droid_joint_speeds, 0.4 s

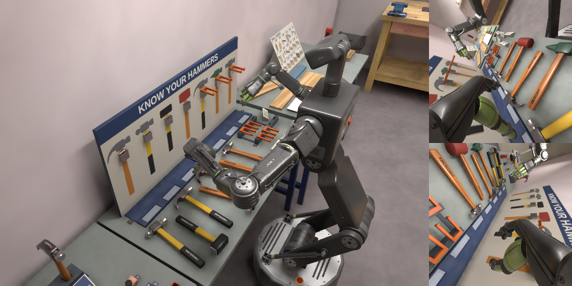R joints 28 38 -7 111 71 -83 -72, 501 -223 232, 58 1 -82, -1 100 0, 54, tips 15 12 124, 24 81 126, 7 82 126, -10 40 66, -21 39 59. L joints 49 77 -51 104 115 -65 -90, 427 310 204, 34 -6 -94, 17 98 0, 96, tips 15 12 123, 21 -106 124, 4 -106 125, -13 -107 122, -28 -104 102. Torso joints 446. Base. Camera -203 1193 1186, 42 -66 -62, -85 -53 -2

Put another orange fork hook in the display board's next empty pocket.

[-0.77, 0.01, 0.31, -0.10, 0.05, 0.48, -0.74, 0.44, 0.000, 0.000, 0.000, 0.000, 0.000, 0.000, 0.000, 0.000, 0.000, 0.000, 0.000, 0.000, 0.000, 0.000, 0.000, 0.00, 0.00, 0.00, -0.01, 0.00, 0.00, 0.00, 0.00, 0.000, 0.000, 0.000, 0.000, 0.000, 0.000, 0.000, 0.000, 0.000, 0.000, 0.000, 0.000, 0.000, 0.000, 0.000, 0.002, 0.000, 0.000, 0.000]
